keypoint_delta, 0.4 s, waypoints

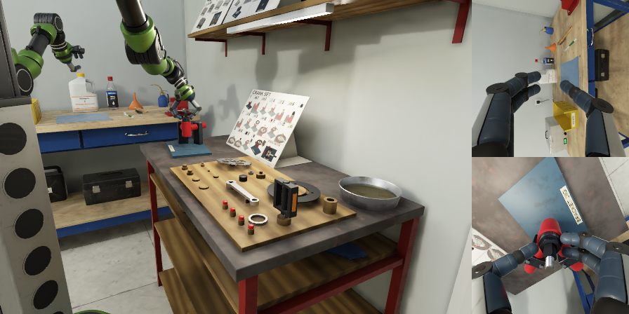R -225 230 1303, -1 100 0, -99 -1 13, 31, tips 0 -25 129, 12 22 131, -12 23 131. L -725 -18 1403, -4 30 95, 1 95 -30, 30, tips 0 24 145, 12 -23 146, -12 -23 146. Base. Camera 1223, 0 30 95, 100 -1 0

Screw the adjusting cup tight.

R499499498486500553519501452t500500501i500502500m500500500 L500500500499504498500495501t500500500i500500500m500500500 B500500500
